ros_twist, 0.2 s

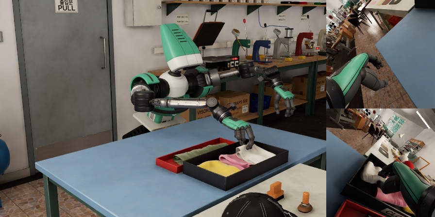R 805 -244 48, 34 1 -94, 94 1 34, 1, tips 15 43 122, 23 59 124, 6 58 124, -10 43 56, -22 42 51. L 682 219 84, 0 -1 -100, -99 12 0, 42, tips 15 -18 125, 24 -75 126, 6 -76 126, -10 -40 66, -21 -39 60. Base. Camera 1668 -1438 555, -73 64 -23, 66 75 -1

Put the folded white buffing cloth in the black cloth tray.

right_twist: {linear: {x: -0.017, y: -0.003, z: -0.015}, angular: {x: -0.02, y: 0.18, z: 0.00}}
right_gripper: {position: 0.000}
right_thumb: {thumb_x: 0.000, thumb_y: 0.000, thumb_z: 0.000}
right_index: {index_x: 0.000, index_y: 0.000, index_z: 0.000}
right_middle: {middle_x: 0.000, middle_y: 0.000, middle_z: 0.000}
right_ring: {ring_x: 0.000, ring_y: 0.000, ring_z: 0.000}
right_little: {little_x: 0.000, little_y: 0.000, little_z: 0.000}
left_twist: {linear: {x: 0.000, y: 0.000, z: 0.000}, angular: {x: 0.00, y: 0.00, z: 0.00}}
left_gripper: {position: 0.042}
left_thumb: {thumb_x: 0.000, thumb_y: 0.000, thumb_z: 0.000}
left_index: {index_x: 0.000, index_y: 0.000, index_z: 0.000}
left_middle: {middle_x: 0.000, middle_y: 0.000, middle_z: 0.000}
left_ring: {ring_x: 0.000, ring_y: 0.000, ring_z: 0.000}
left_little: {little_x: 0.000, little_y: 0.000, little_z: 0.000}
cmd_vel: {linear: {x: 0.000, y: 0.000}, angular: {z: 0.00}}
